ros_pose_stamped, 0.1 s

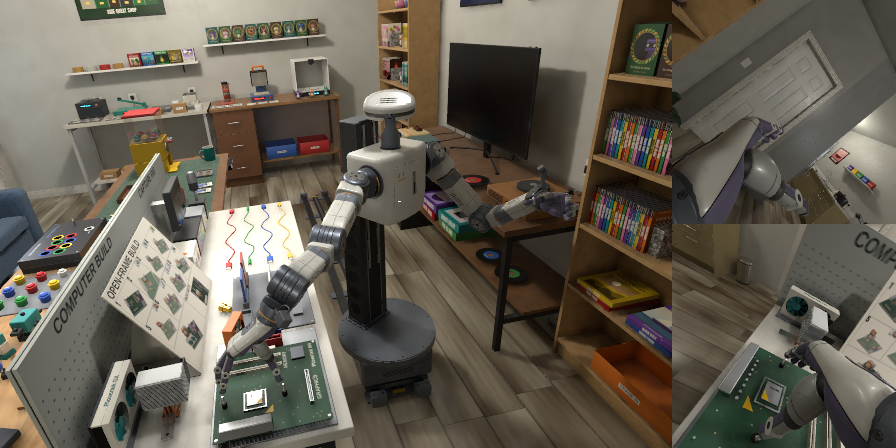R 410 -899 66, 18 -14 -97, -54 -84 2, 96, tips 15 -12 123, 21 106 124, 3 106 125, -12 105 122, -28 102 104. L 621 32 208, -2 -98 17, -98 -1 -19, 96, tips 15 12 123, 21 -106 124, 4 -106 125, -13 -107 122, -28 -104 102. Base. Camera 1047 -1182 740, -68 60 -43, 69 72 -8
right_pose: {position: {x: 0.4099, y: -0.8987, z: 0.0664}, orientation: {x: 0.954, y: -0.278, z: 0.105, w: 0.042}}
right_gripper: {position: 0.0960}
right_thumb: {thumb_x: 0.0150, thumb_y: -0.0120, thumb_z: 0.1226}
right_index: {index_x: 0.0211, index_y: 0.1060, index_z: 0.1239}
right_middle: {middle_x: 0.0035, middle_y: 0.1056, middle_z: 0.1251}
right_ring: {ring_x: -0.0125, ring_y: 0.1051, ring_z: 0.1215}
right_little: {little_x: -0.0278, little_y: 0.1015, little_z: 0.1039}
left_pose: {position: {x: 0.6211, y: 0.0320, z: 0.2076}, orientation: {x: 0.403, y: -0.502, z: 0.586, w: 0.492}}
left_gripper: {position: 0.0960}
left_thumb: {thumb_x: 0.0150, thumb_y: 0.0120, thumb_z: 0.1231}
left_index: {index_x: 0.0211, index_y: -0.1056, index_z: 0.1242}
left_middle: {middle_x: 0.0040, middle_y: -0.1062, middle_z: 0.1253}
left_ring: {ring_x: -0.0126, ring_y: -0.1069, ring_z: 0.1215}
left_little: {little_x: -0.0281, little_y: -0.1044, little_z: 0.1022}
base: {forward: 0.0000, left: 0.0000, turn_left: 0.000}

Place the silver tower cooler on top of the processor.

right_pose: {position: {x: 0.4081, y: -0.9007, z: 0.0733}, orientation: {x: 0.958, y: -0.268, z: 0.098, w: 0.040}}
right_gripper: {position: 0.0780}
right_thumb: {thumb_x: 0.0150, thumb_y: 0.0045, thumb_z: 0.1237}
right_index: {index_x: 0.0211, index_y: 0.0909, index_z: 0.1249}
right_middle: {middle_x: 0.0045, middle_y: 0.0945, middle_z: 0.1251}
right_ring: {ring_x: -0.0125, ring_y: 0.0944, ring_z: 0.1216}
right_little: {little_x: -0.0275, little_y: 0.0922, little_z: 0.1085}
left_pose: {position: {x: 0.6209, y: 0.0322, z: 0.2075}, orientation: {x: 0.403, y: -0.502, z: 0.586, w: 0.492}}
base: {forward: 0.0000, left: -0.0001, turn_left: 0.000}
